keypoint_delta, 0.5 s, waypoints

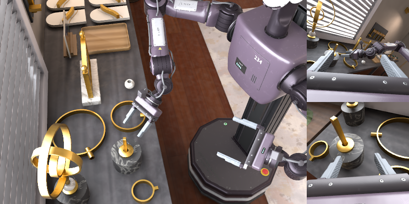R -67 1095 680, -56 61 -56, -68 4 73, 76. L 242 865 504, -86 8 51, 43 -42 80, 110. Camera 1223, 1 81 59, 100 -1 0

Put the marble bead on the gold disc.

R502512692473505517497502526 L500500500
